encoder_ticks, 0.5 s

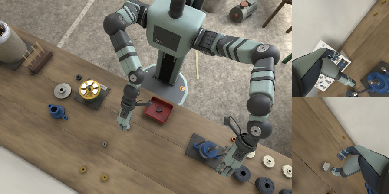R joints 126 -5 50 80 48 -5 -5, 589 29 81, 0 1 -100, 100 6 0, 36, tips 13 15 104, 20 63 105, 5 63 105, -8 34 56. L joints 153 43 24 68 50 -33 -64, 566 449 244, -1 1 -100, -100 0 1, 81, tips 13 10 103, 18 -89 104, 3 -89 105, -11 -90 102. Torso joints 656. Base. Camera 765 198 994, -35 -16 -92, -47 88 3
3478,1989,2615,2957,2591,1990,1995,36,13,15,104,20,63,105,5,63,105,-8,34,56,3784,2539,2321,2826,2619,1670,1321,81,13,10,103,18,-89,104,3,-89,105,-11,-90,102,656,0,0,2048

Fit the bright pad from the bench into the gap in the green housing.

3481,2000,2611,2970,2590,1995,1997,36,13,16,104,20,64,105,5,63,105,-8,34,56,3784,2539,2321,2826,2619,1670,1320,81,13,10,103,18,-89,104,3,-89,105,-11,-90,102,656,0,0,2048
